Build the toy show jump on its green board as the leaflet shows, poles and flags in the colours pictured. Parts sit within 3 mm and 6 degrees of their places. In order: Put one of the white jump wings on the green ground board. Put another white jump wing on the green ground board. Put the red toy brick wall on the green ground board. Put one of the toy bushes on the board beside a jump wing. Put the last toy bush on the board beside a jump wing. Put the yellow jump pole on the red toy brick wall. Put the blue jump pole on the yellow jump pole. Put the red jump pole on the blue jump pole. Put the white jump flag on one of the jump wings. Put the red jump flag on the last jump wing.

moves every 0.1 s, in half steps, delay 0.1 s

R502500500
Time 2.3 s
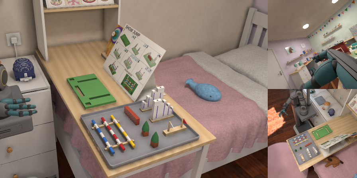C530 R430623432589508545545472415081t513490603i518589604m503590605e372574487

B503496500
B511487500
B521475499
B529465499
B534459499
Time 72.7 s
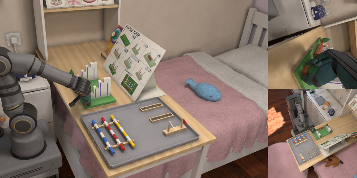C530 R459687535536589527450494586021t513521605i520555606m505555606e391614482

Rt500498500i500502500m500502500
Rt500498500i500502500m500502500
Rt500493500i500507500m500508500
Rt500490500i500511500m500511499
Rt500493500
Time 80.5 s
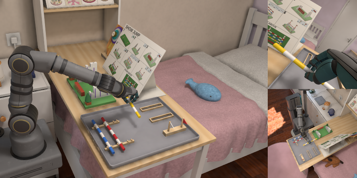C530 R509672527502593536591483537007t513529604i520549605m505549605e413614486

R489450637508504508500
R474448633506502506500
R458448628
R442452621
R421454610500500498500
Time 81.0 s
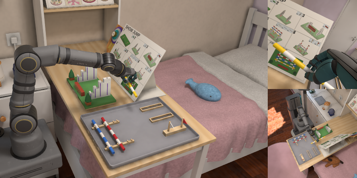C530 R504662555498592540593487535007t513529604i520549605m505549605e413614489

R402460593498500494500
R383468572496498490500
R370480548491496486500
R361494527489496484500e400502469
R360512507485494483500
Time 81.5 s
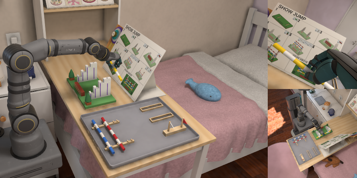C530 R482655571503593537591482537007t513529604i520549605m505549605e400613486

R363532491485494483500
R377552480485494483500
R397568475485496485500
R425574478487496487500
R453574482490496490500
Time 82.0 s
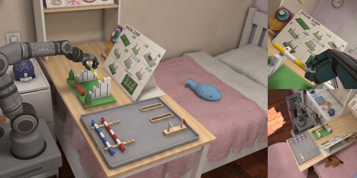C530 R456663568514595529587474542007t513529604i520549605m505549605e380617479

R475566487492498494500
R490552492
R496536496498500498500
Ri498493498m500495499
hold
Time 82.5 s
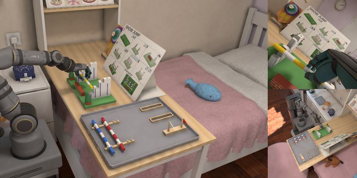C530 R451674566518595525586473544007t513529604i520549605m505549605e376619480

hold
hold
R504502500
R506504500502500502500
R506508500504502504500
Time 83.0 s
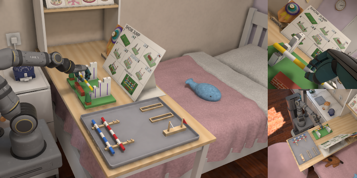C530 R451675566518595525585472544007t513530604i519549605m505549606e376619480

R508510502
R508512502
R508512502
R508514502
R510512502
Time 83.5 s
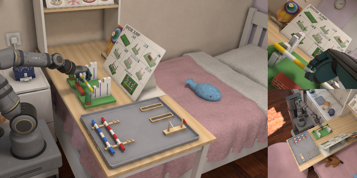C530 R452677567517595527586473543007t513530604i519549605m505549606e377618482

R510512504
R508514502
R506514502
R504516500
R502514498
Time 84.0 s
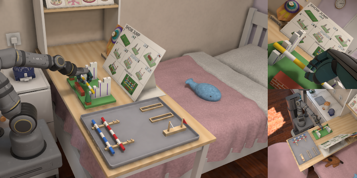C530 R453679567517595527586473543007t513529604i519549605m505549606e378618484

R502512498
R502510498
hold
hold
hold
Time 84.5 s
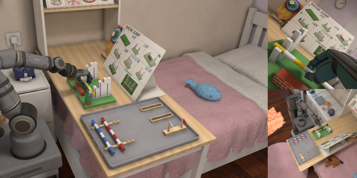C530 R453681567517595527586473543007t513530604i519549606m505549606e377618485

R502502498t501507498i499495498m500496498
R502500498t500502499i500499499m500499499
Rt500499500i500501500m500501500
R502496498t500499500i500501500m500501500
R502486496t500498500i500502500m500502500
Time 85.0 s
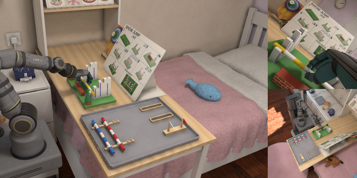C530 R453681567517595527586473543009t512528604i520550605m505550606e377618484

R500472494500500504500t500498500i500503500m500503500
R503454486501504514500t500494500i500507500m500507500
R507440476497508528500
R516436461498510538500
R524440451496510546500
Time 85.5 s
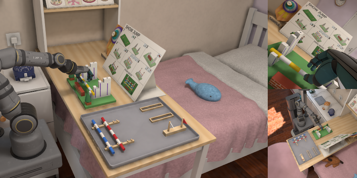C530 R453673565509596526589481540022t512523604i520557605m505557606e381617478

R529452441496512548500
R535462436496512550500
R539470428496512548500
R544476422496512548500
R548482412496512548500
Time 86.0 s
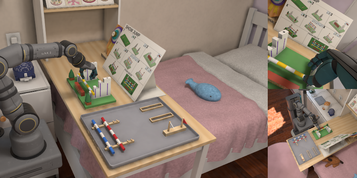C530 R458664552479595524594512533024t512522604i520558605m505558606e389615476

R551490401494512548500
R557496387494510546500
R558502375496508540500
R558508367497504530500
R556514363
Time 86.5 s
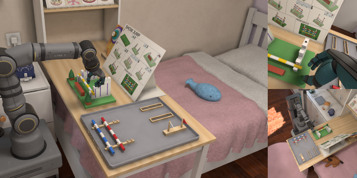C530 R468662531453585524587542525024t512522604i520558605m505558606e398613480

R550520363498496500500
R546524364499492484500
R538528368499488472500
R532528376500484462500
R525530387500484456500
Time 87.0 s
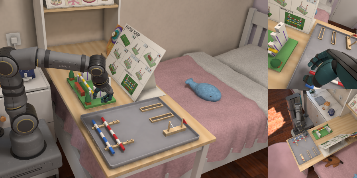C530 R477666504456587522588537529024t512522604i520558605m505558606e398613479

R519528399500482452500
R514530409500484452500
R510530417500484452500
R506530426498486454500
R505530436498486456500
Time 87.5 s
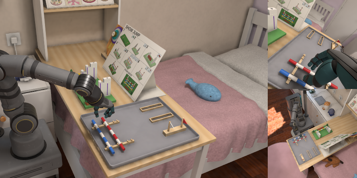C530 R481672485484597519592507540024t512522604i520558605m505558606e390615473

R504528452498488464500
R502524468501490472500
R503516484501494482500
R504510492
hold
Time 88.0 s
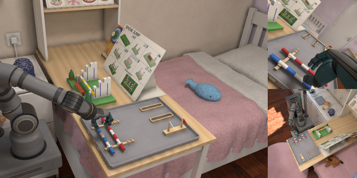C530 R481676477504598519588487546024t512522604i520558605m505558606e385617469

hold
hold
R504518500498496502500i500499500m500499500
R506536502496494504500t501504500i500497500m500497499
R506554504498496502500t500501501i500498500m500499500
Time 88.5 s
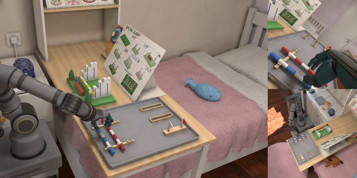C530 R482679477504598518587488548022t512522604i520557606m505557606e386617469

R506562506500502498500t501504500i500498500m500497499
R504560504t500499500i501500500m500501500
R504548504500504496500m500501500
R504532502i500501500m500501500
hold
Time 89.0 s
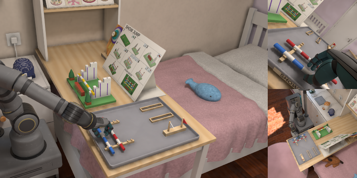C530 R482689478506598518587486547021t512523604i520556606m505556605e389617467

hold
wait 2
Rt500502500i500497500m500497500
Rt500504500i500494500m500495500
Rt500504500
Rt500504500i500494500m500495500
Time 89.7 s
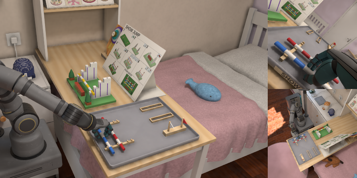C530 R482689478506598518587486546015t513525604i520553606m505553605e389617467

Rt500504500m500495500
Ri500499499m500497500
Rt500504500i500500499m500501499
Rt500502499i500496499m500498499
Rt501507498i499493499m500495498
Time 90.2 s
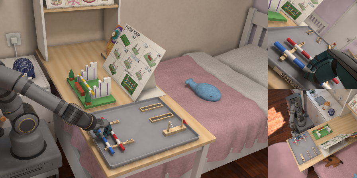C530 R482689478506598518587486546010t513529605i520551605m505551605e389617467

Rt501510496i498491497m499492497
R504500498t501511496i498492497
R504488498
R506474500502500504500t501512496i499493498m500495498
R506456510505504514500
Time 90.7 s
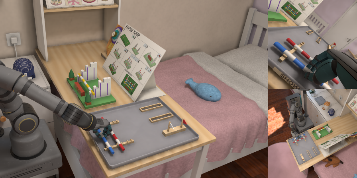C530 R482688478506598518588486546007t512529604i520548605m505548605e388617467

R507446524507508526500
R506444542508512538500
R505446558510514544500
R503450570510516546500
R502454580512516547500
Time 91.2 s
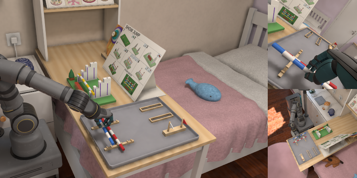C530 R482677485487597523591503540007t512529604i520548605m505549605e392615474

R498456590512516547500
R495458600512516547500
R489458613512516543500
R486462623512516539500
R480464633509512530500
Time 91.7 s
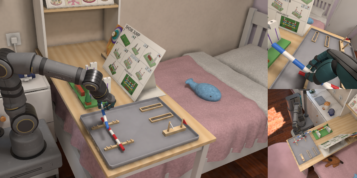C530 R479668505461586533590529531007t512529604i520548605m505549605e399613478

R475468637507510518500
R469472638504506504500
R465478638502502490500
R460482636499496476500
R458488630496492464500
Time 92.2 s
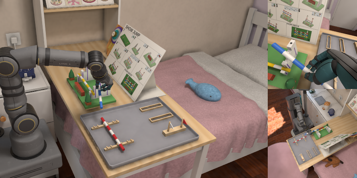C530 R474662530456582537589536527007t512529604i520548605m505549605e398613479

R458494618494490458500
R459498606494488454500
R460504592494488452500
R462508582494486450500t503512496
R461512574494486452500
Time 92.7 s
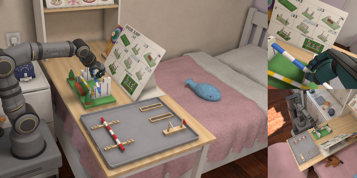C530 R465661555481593530594508533007t512529604i520548605m505549605e392614478

R463518568494486452500
R467522560494486452500
R470528549494486454500
R478530533494488464500
R487530519497492474500
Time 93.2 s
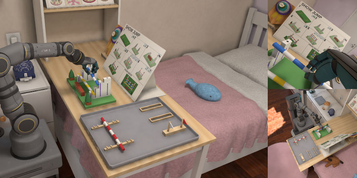C530 R458665568510596525588479542007t513529604i520548606m505548605e386615480

R494522508
R500512502500498494500
hold
hold
hold
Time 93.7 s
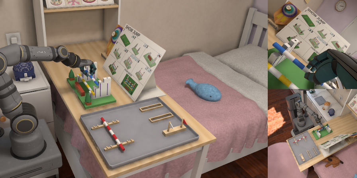C530 R457668569518595525585472545007t513529604i520548606m505548605e384616481

R504506500
R506510502502502500500
R506514502
R508514502
R508514502
R510514504
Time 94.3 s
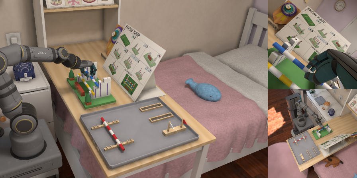C530 R458670570519595525585472544007t513529604i520548606m505548605e384616483

R510514504
R508514502
R506514500
R502514498
R502514498
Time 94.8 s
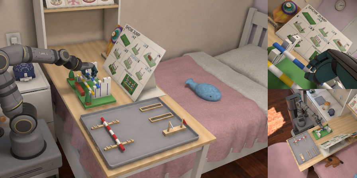C530 R459673570518595525585472544007t513529604i520548606m505548605e385615485

R502510498
R502508498
hold
hold
hold
Rt501506498i499497499m500498499
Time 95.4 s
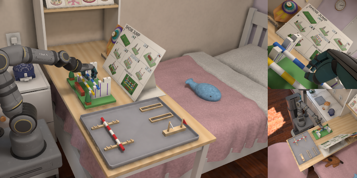C530 R459674570519595525585472544007t513529604i520548606m505548605e384616485

Rt500499500i500499500m500499500
R502500498i500501500m500501500
R502496498t500498500i500502500m500502500
R500486496t500498500i500502500m500503500
R502474494502500502500t500497500i500503500m500503500
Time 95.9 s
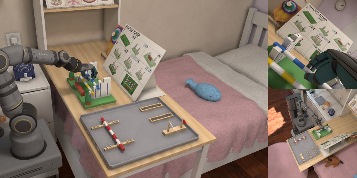C530 R459674570518595525585472544011t513527604i520550606m505550605e384616485

R510458490505502512500t500494500i500508500m500507500
R521446483509504526500t500496500
R537444476512506535500i500505499
R553448469514508543500t500499500
R564458461514508545500
